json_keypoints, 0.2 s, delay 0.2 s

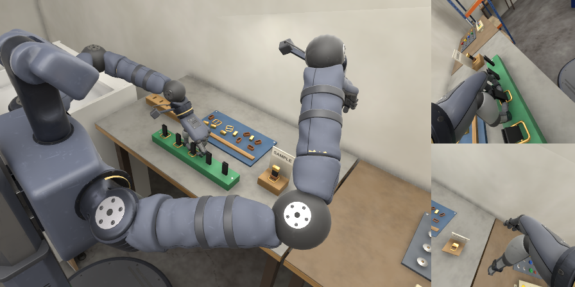R 579 -321 333, 0 0 -100, 100 0 0, 96, tips 15 -12 123, 21 106 124, 4 106 125, -13 107 122, -28 104 102. L 455 27 30, 0 0 -100, -10 100 0, 15, tips 17 -26 107, 17 -66 108, 6 -45 63, -10 -42 56, -22 -41 51. Base. Camera -74 -611 802, 53 54 -66, 73 -68 3
{"right": {"points": [579.2, -320.5, 453.3, 521.2, -320.6, 333.3, 637.2, -320.5, 333.3], "thumb": [14.9, -12.0, 123.1], "index": [21.1, 105.7, 124.2], "middle": [3.9, 106.3, 125.3], "ring": [-12.5, 106.7, 121.6], "little": [-28.2, 104.4, 102.2]}, "left": {"points": [455.3, 27.1, 149.6, 453.5, 44.9, 29.7, 456.9, 10.0, 29.6], "thumb": [17.3, -25.5, 107.2], "index": [17.3, -65.9, 108.3], "middle": [6.3, -45.2, 62.9], "ring": [-10.1, -42.1, 56.2], "little": [-21.7, -41.4, 50.9]}, "base": [0.0, 0.0, 0.000]}

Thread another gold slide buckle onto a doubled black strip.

{"right": {"points": [579.1, -320.6, 453.1, 521.2, -320.6, 333.1, 637.2, -320.6, 333.1]}, "left": {"points": [455.2, 27.0, 148.8, 453.6, 43.9, 28.9, 456.8, 10.7, 28.8], "thumb": [17.3, -25.5, 106.7], "index": [17.3, -65.4, 107.8], "middle": [6.3, -44.5, 62.5], "ring": [-10.1, -42.7, 56.0], "little": [-21.1, -40.6, 51.6]}}
